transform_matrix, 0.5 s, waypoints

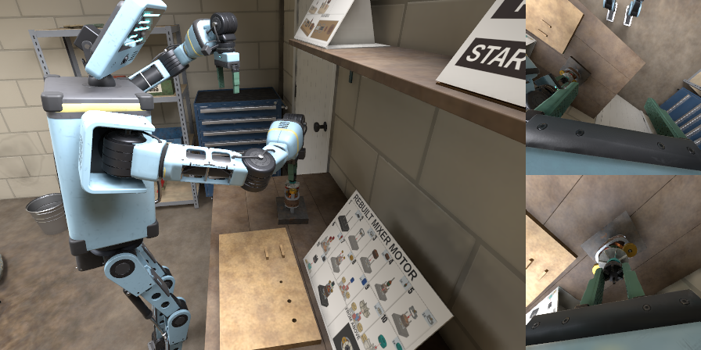R 571 -209 1000, 0 -1 -100, 80 60 -1, 30. L 432 11 1317, 0 0 -100, 0 100 0, 110. Base. Camera -54 -992 1547, 46 74 -48, 84 -54 -2
right matrix: -0.595 0.804 -0.001 0.571 0.804 0.595 -0.013 -0.209 -0.010 -0.008 -1.000 1.000; gripper: 0.030
left matrix: -1.000 0.000 -0.002 0.432 0.000 1.000 0.000 0.011 0.002 0.000 -1.000 1.317; gripper: 0.110
base: 0.000 0.000 0.000

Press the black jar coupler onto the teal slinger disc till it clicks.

right matrix: -0.593 0.805 0.001 0.570 0.805 0.593 -0.012 -0.209 -0.011 -0.006 -1.000 0.990; gripper: 0.018
